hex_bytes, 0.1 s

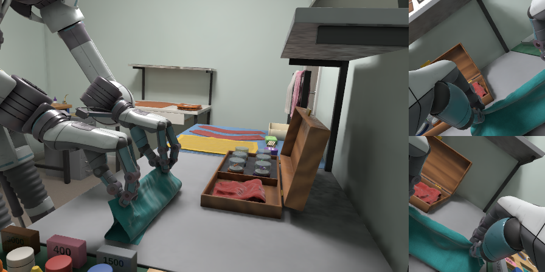R -140 234 507, 38 92 -6, 91 -39 -17, 0, tips 22 50 154, 30 68 155, 6 62 155. L -90 233 688, 38 92 -12, -88 40 25, 0, tips 21 -47 154, 30 -64 155, 6 -62 154. Camera 1096, 1 22 98, 100 -6 0

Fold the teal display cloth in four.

8047C581E8077F67FCFFF80080080080080080080080080080483C81C800800800FFF800800800800800800800800800
